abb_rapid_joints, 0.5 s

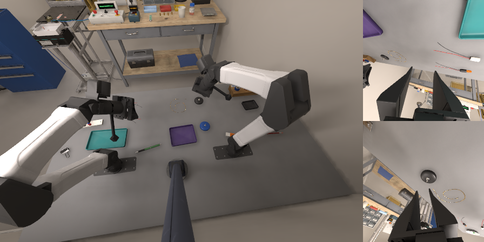R joints 23 -6 118 40 95 -43, 379 -212 103, 46 11 -88, -81 45 -37, 26. L joints 16 -36 138 41 76 -2, 269 198 111, 50 -40 -77, 44 88 -17, 51. Camera -93 -9 629, 51 -6 -86, -13 -99 0
T_ROB_R: MoveAbsJ [22.8,-5.8,117.9,39.8,94.5,-42.7], vmax, fine, tool0;
T_ROB_R: g_MoveTo 25.5;
T_ROB_L: MoveAbsJ [16.4,-35.9,137.7,40.6,76.3,-2.0], vmax, fine, tool0;
T_ROB_L: g_MoveTo 51.0;

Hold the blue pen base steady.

T_ROB_R: MoveAbsJ [26.8,28.3,81.2,58.1,88.9,-51.1], vmax, fine, tool0;
T_ROB_R: g_MoveTo 11.6;
T_ROB_L: MoveAbsJ [51.8,-21.4,130.2,39.2,97.7,-7.0], vmax, fine, tool0;
T_ROB_L: g_MoveTo 38.9;
